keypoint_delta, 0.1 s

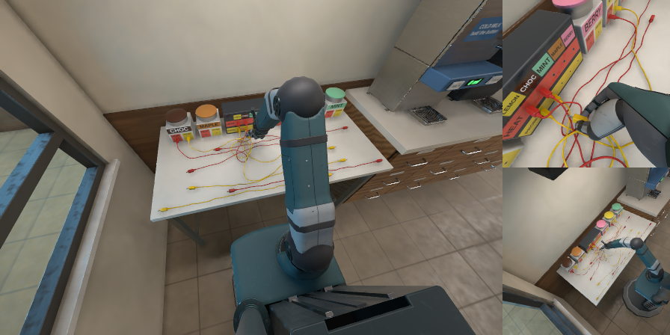R -12 657 673, -68 64 35, 73 58 36, 1, tips 16 37 123, 17 59 124, 7 45 62. Base. Head -12 55. Camera 733, 0 82 57, 100 0 0

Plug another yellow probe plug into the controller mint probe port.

R532519525511500520505496513t502520491i503479491m500500500 E501500
